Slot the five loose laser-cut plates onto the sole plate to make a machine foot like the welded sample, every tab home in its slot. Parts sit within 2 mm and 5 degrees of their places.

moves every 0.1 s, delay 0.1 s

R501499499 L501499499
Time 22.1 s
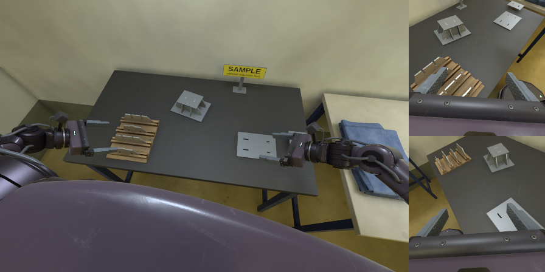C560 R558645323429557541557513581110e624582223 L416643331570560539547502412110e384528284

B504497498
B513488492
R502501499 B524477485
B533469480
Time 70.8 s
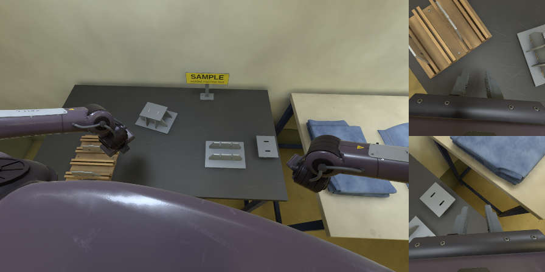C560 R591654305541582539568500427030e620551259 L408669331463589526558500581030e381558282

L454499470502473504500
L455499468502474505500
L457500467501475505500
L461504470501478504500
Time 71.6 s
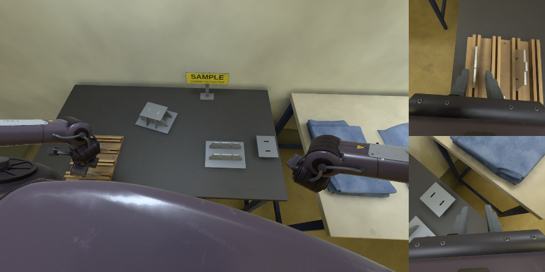C560 R591654305541582539568500427030e620551260 L377675310446584502504500600030e379555278

hold
hold
L501499499500500500500
hold
hold
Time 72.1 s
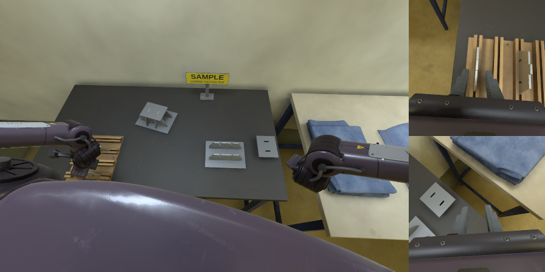C560 R591654305541582539568500427030e620551259 L376676310446584502504500600030e380556279

hold
hold
L503499498
hold
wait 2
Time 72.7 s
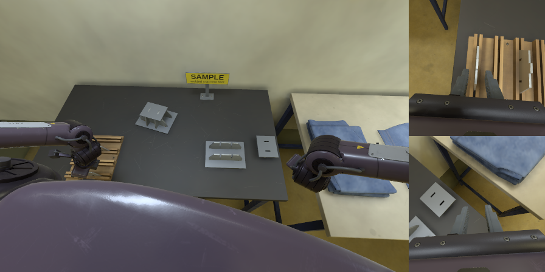C560 R591654305541582539568500427030e620551260 L377676310446584502504500600030e380556279

L495507499
L489516499
L486522499
L486523500
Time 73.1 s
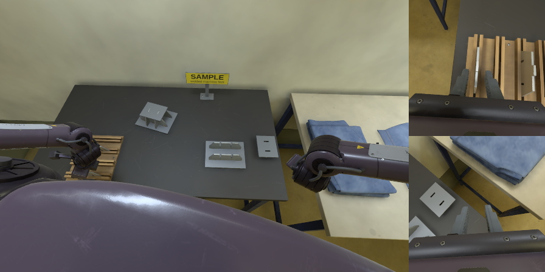C560 R591654305541582539568500427030e620551260 L373681310445584502503500600030e380559280

L487520500e506512508
L490515499e505507508
L495507500e503505504
hold
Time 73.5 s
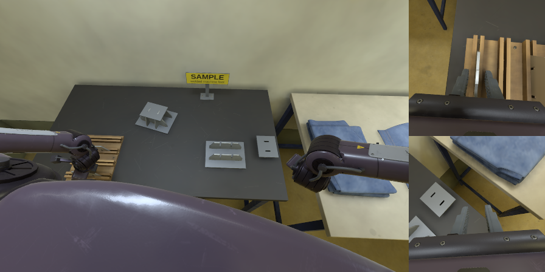C560 R591654305541582539568500427030e620551259 L368690310445584502504500600030e382563282

hold
L500498499500500500470
L500499499
hold
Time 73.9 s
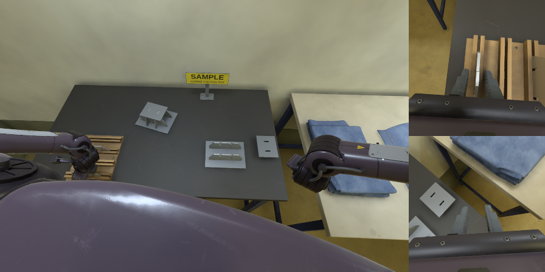C560 R591654305541582539568500427030e620551260 L368690310446584502504500600030e382563282

hold
hold
hold
hold
